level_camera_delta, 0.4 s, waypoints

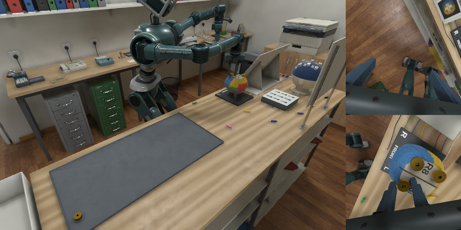R 364 475 1171, 0 100 0, 99 0 -15, 29. L 320 358 1522, 0 100 0, -13 0 -99, 110. Base. Camera 642, -1 56 83, 100 2 0

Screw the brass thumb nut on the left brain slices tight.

R500500500500390500500 L500500500
